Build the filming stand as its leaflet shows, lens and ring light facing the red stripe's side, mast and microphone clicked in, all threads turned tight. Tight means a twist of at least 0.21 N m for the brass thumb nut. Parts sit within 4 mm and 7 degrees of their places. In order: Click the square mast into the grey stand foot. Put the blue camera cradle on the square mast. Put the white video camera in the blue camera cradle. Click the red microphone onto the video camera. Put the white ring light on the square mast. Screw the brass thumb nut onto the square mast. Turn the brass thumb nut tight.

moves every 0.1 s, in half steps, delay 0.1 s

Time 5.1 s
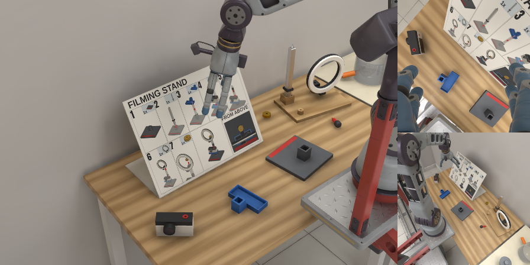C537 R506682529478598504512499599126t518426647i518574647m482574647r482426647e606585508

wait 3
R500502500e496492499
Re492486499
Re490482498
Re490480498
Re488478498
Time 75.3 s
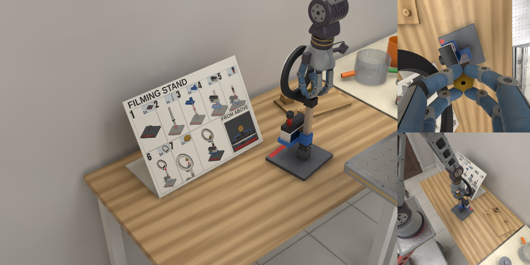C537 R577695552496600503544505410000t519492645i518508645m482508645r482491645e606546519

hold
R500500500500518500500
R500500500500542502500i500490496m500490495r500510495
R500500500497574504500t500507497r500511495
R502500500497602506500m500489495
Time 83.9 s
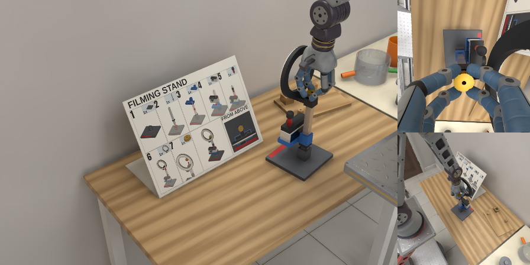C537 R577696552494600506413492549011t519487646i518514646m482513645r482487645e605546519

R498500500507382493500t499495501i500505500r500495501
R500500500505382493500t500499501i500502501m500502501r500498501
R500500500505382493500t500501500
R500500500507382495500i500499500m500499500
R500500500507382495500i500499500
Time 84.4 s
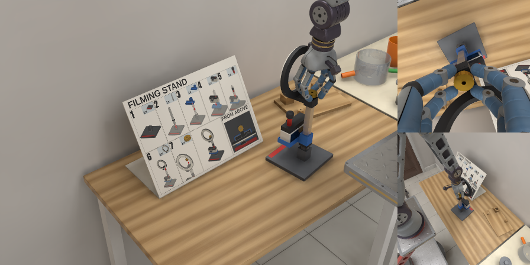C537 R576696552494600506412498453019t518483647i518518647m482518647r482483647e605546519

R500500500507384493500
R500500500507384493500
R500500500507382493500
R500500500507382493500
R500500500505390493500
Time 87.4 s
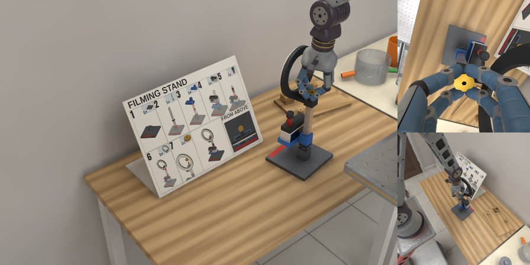C537 R576696552494600506417492555001t519492646i518509646m482509645r482493645e605547519

R500498500493610507500t499502499i500495498m500496498r500503499
R500500500495570503500t500501499i500497498m500497499r500501500
Rt500501500i500498499m500499500r500500501
Rt500501500i500499499m500499500r500499501
Ri500498499
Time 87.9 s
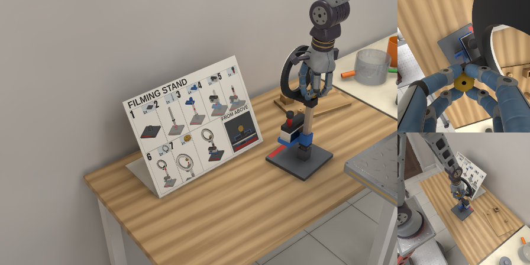C537 R577696552495600505467493594003t519491646i518510646m482510646r482491646e605547519

Rt499501499i500498499
Rt500500499i500499500m500499500
R500500500500496500500t500499500i500501500m500501500
R500500500502486500500r500499500
R500500500502470500500t500499500m500501500
R500500500505434497500t500498500i500501500m500502500r500498500
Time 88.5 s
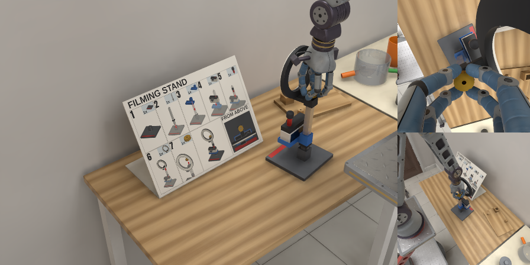C537 R577696552494600506459493591006t519490646i518511647m482510646r482491646e605546519

R500500500505400495500t500496500i500502499m500504500r500497500
R500500500505386495500t500493500i500505499m500507500r500494499
R500500500507382495500t499494500i500505499m500508500r500493500
R500500500507382493500t499497500i500504500m500505500r500495500
R500500500507382493500i500502501m500501501r500498501
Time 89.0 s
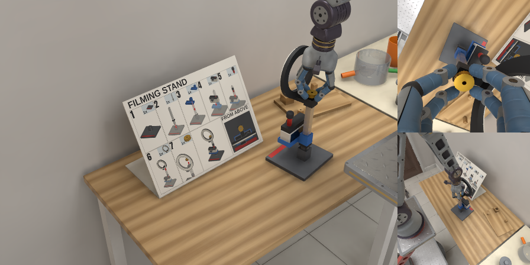C537 R577696552494600505402493518018t519483646i518516646m482517646r482484646e606546519

R500500500507382493500i500500501
R500500500507382495500
R498500500507382495500m500499500
R500500500507382493500
R500500500507382493500
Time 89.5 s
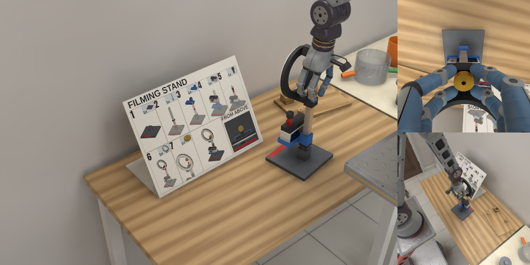C537 R576696552494600505441501419018t518483646i518517647m482517647r482483647e606546519

R500500500507382493500
R500500500507382493500
R500500500507390495500
R500500500503432496500
hold
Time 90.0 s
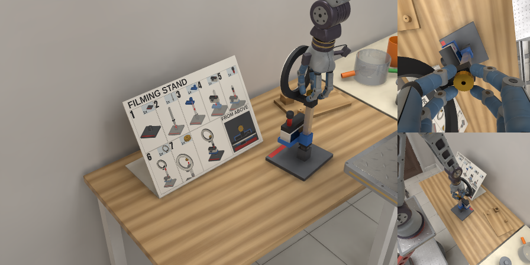C537 R576696552494600505540507409018t518483646i518517647m482517647r482483647e605546519

R500500500500496500500
hold
hold
R500500500500504500500t500501500i500498500m500498500r500502500
Rt500504500i500495500m500495500r500505500
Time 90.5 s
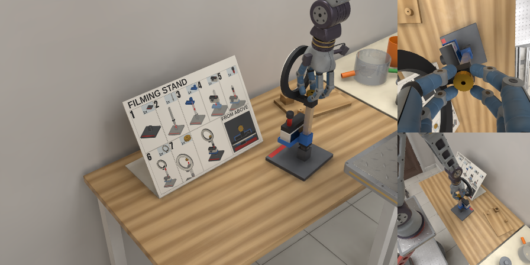C537 R576696552494600505544507411018t518483646i518517647m482517647r482483647e606546519

R500502500500504500500i500495500
R500502500500506500500t500504500i500495500m500495500r500505500
R500500500500514500500t501500500i500498499m500498499r500502499
R500500500500528502500t500503499i500494498m500494498r500506498
R500500500497564504500t500506497i500489495m500489495r500511495
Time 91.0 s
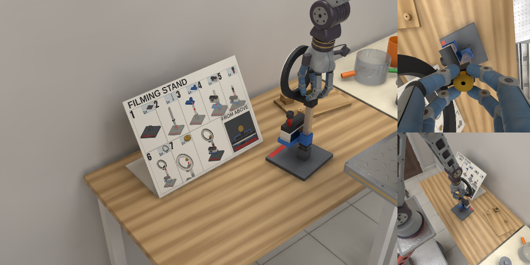C537 R576696552494600506535507407009t519487646i518512647m482512646r482488646e605546519

R500500500495598505500i500490496m500491496r500509496
R500500500493614507500m500492496r500508496
R500498500493618507500t500504498i500492496m500492496r500509496
R500498500493618507500t500505498i500490496m500491496r500510496
R500498500493618507500t500506498i500490495m500490495r500510495
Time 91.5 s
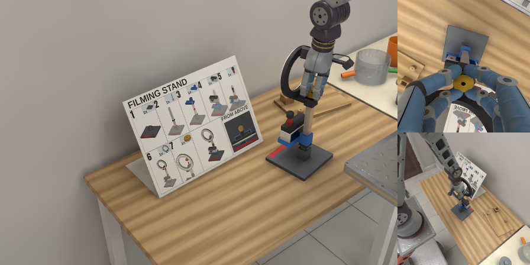C537 R576696552494600506444502417002t519490644i518508645m482508645r482491645e605547519

R502498500493618507500r500510495
R500498500495618505500
R500498500495618505500
R500498500493618507500m500490496
R500498500492618509500
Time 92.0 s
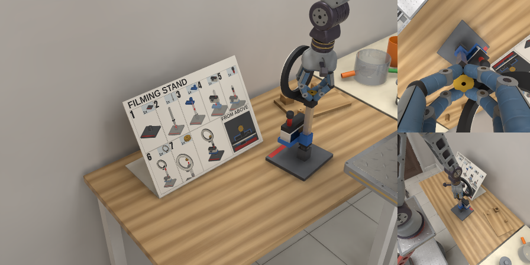C537 R576696552495600506401494514000t519491644i518508645m482508645r482492644e605547519

R500498500495618507500
R500496500495618507500
R500498500493610507500
R500498500495568505500
R500498500500524502500t499503499i500492497m500493497r500507498
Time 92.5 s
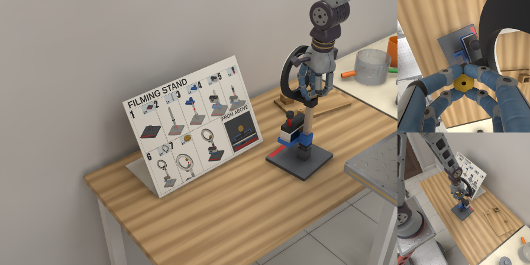C537 R576696552495600506463493593001t519491645i518508645m482508645r482493644e605547520

Rt499501499i500494497m500495498r500504499
hold
Rt500502499i500494497r500505498
R500498498t500501500i500497498m500498499r500502499
R500498498500496500500t500496501i500504500m500504501r500496501
R500498500500486500500t500494502i500508501m500508502r500492502
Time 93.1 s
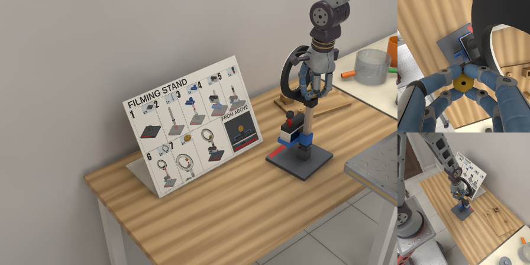C537 R576696552495600506467492594002t519490645i518508646m482508645r482492644e605547519

R500498500500468498500t500493502i500508501m500508502r500491502
R500500500503434496500i500507501m500508502r500492502
R500500500505400495500t500498500i500503500m500503500r500497501
R500500500507386495500m500501500
R500500500507382493500i500499500
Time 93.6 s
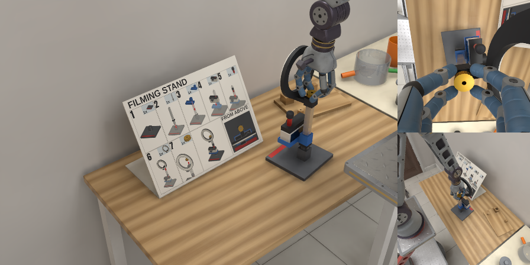C537 R576696552495600506427492567019t519483647i518518647m482517647r482483647e605547519

R500500500507382493500
R500500500505382493500
R500500500505382493500
R500500500507382493500
R500500500507382493500
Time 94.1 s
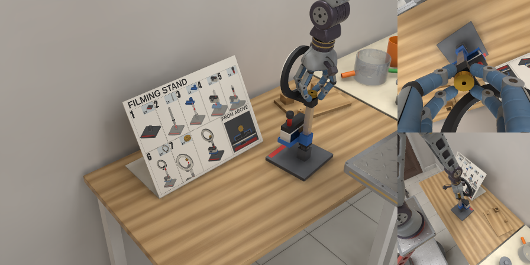C537 R576696552495600506407497463018t519483647i518517647m482517647r482483647e605547519

R500500500507382493500
R500500500505382493500
R500500500505382493500
R500500500507384495500
R500500500507392495500
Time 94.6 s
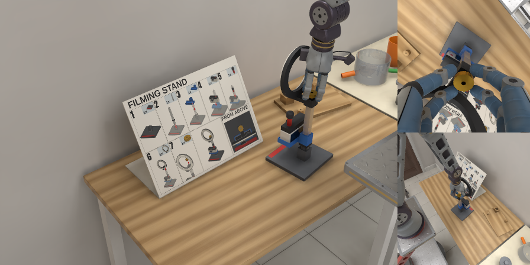C537 R576696552495600506504506400018t519483647i518517647m482517647r482483647e605546519

R500500500505432497500
R500500500500476498500
hold
R500500500500500500500
hold
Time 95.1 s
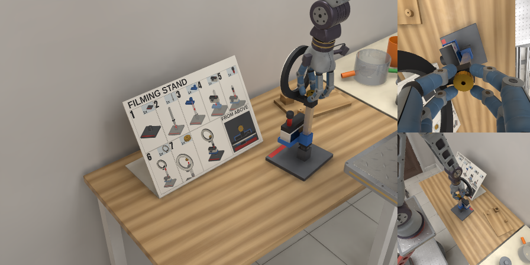C537 R577696552494600506544508410018t519483647i518517647m482517647r482483647e605546519

Rt500502500i500498500m500498500r500503500
Rt500505500i500495500m500495500r500506500
R500500500500502500500i500495500m500495500
Rt500505500i500495500m500495500r500505500
R500500500500504500500t500504499i500495498m500494498r500506498
R500500500500514500500t500506497i500490496m500490496r500511495
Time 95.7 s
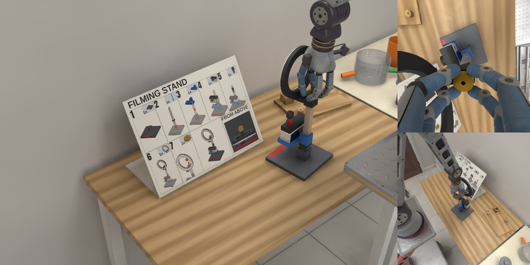C537 R576696552494600506542508410007t519489647i518511647m482512647r482488647e605546519

R500500500498528502500i500491496
R500500500497564504500t500505498r500509496
R500500500495598505500i500493497m500493497r500509497
R500498500493614507500t499505498i500491496m500491496r500510496
R500498500493618507500t499506497i500490496m500490495r500511495
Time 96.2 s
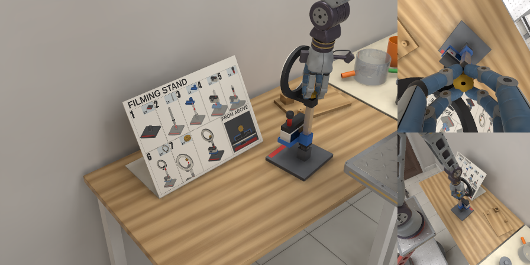C537 R576696552494600506475504403001t519491645i518508645m482509645r482492646e605547519

R500500500495618507500m500489496r500511495
R500500500495618507500t500505498i500491497m500490496
R500498500493618507500i500492497r500510496
R500498500493618507500r500509496
R500498500493618507500t499504499i500493497m500492497
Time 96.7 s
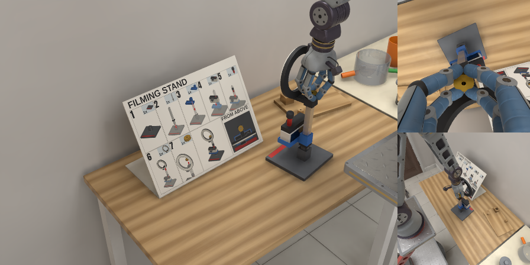C537 R576696552495600506405497469000t519492645i518508645m482509646r482492646e605547519

R500498500493618507500t499503499i500494497m500493497r500507497
R500500500495618507500m500494497
R500500500495618507500t500502499i500496498m500495498r500505498
R500498500493618507500i500496498m500496498r500504498
R500498500493610507500t500501500i500497499r500503499
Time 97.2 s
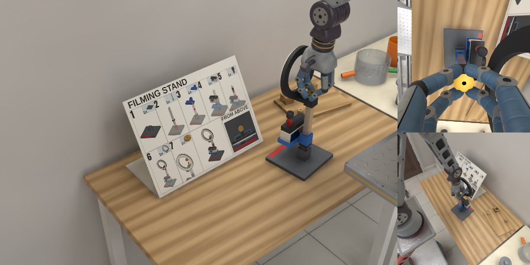C537 R576696552494600506431492572001t519491645i518509646m482509646r482492646e605547519

R500500500497568504500
R500500500500524502500t500502499i500495498m500495498
Ri500496498
Rm500496499r500502499
Rt499501500i500498499m500498500r500502500
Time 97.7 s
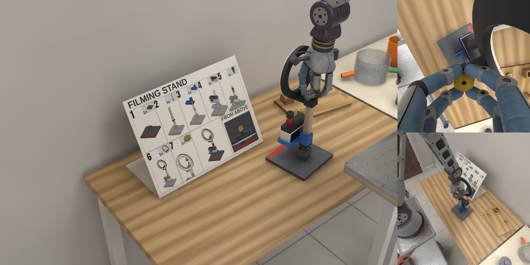C537 R576696552494600506467492594002t519491646i518509646m482510646r482492645e605547519

R500498500500498500500t500501500i500499500m500499500r500501500
R500498500500494500500t500499500i500501500m500500499r500499500
R500500500500486500500m500500499
R500500500502470498500t500499500m500501500
R500500500505434497500t500498500i500501499m500502500r500499500
R500500500505400495500t500496500i500503499m500504500r500497500
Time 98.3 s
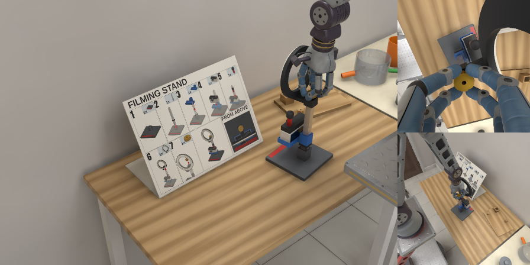C537 R577696552495600506455492589005t519490646i518511647m482510645r482490646e605547519

R500500500505386493500t500494500i500504499m500506500r500496500
R500500500507384493500t500495500m500506500r500496499
R500500500507382493500t500498500i500502500m500503500r500498500
R500500500505382493500i500502501m500501501r500498501
R500500500505382493500t499500501r500498501
